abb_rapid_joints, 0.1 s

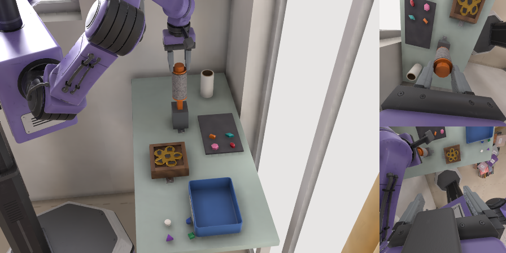R joints 155 36 70 101 97 129 -140, 355 -122 504, 0 0 -100, -43 -90 0, 94. L joints 132 -13 45 72 -5 -79 143, 498 -79 245, 0 0 -100, -93 37 0, 42. Torso joints 718. Base. Camera -57 -1054 980, 39 64 -66, 86 -52 1
T_ROB_R: MoveAbsJ [155.3,36.1,69.9,100.6,97.4,128.8,-139.6], vmax, fine, tool0;
T_ROB_R: g_MoveTo 94.0;
T_ROB_L: MoveAbsJ [131.9,-12.7,44.8,72.0,-5.1,-78.6,142.7], vmax, fine, tool0;
T_ROB_L: g_MoveTo 42.0;
Set_torso [717.6];
Set_base [0.0,0.0,0.0];

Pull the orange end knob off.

T_ROB_R: MoveAbsJ [155.3,36.1,69.9,100.7,97.4,128.8,-139.5], vmax, fine, tool0;
T_ROB_L: MoveAbsJ [127.2,-8.6,51.5,72.0,-13.8,-82.0,116.3], vmax, fine, tool0;
Set_base [-0.3,0.0,0.0];
